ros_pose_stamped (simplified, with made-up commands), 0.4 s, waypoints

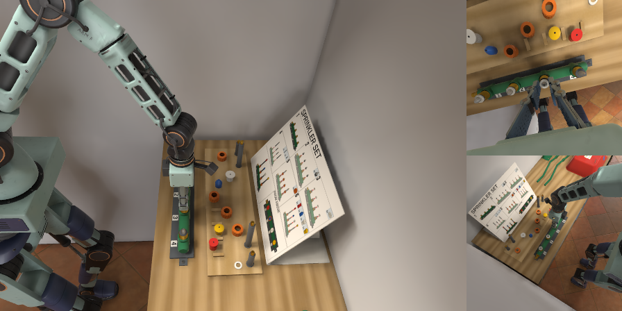R 459 22 100, 0 0 -100, 1 -100 0, 22. Base. Camera 507 -563 912, 10 69 -72, 100 -6 8
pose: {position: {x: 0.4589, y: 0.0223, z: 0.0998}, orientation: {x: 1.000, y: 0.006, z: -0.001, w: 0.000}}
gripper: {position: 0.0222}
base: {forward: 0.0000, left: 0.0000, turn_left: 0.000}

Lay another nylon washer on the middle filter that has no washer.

pose: {position: {x: 0.4591, y: 0.0220, z: 0.0926}, orientation: {x: 1.000, y: 0.005, z: 0.000, w: 0.000}}
gripper: {position: 0.0190}
base: {forward: -0.0002, left: -0.0001, turn_left: 0.000}
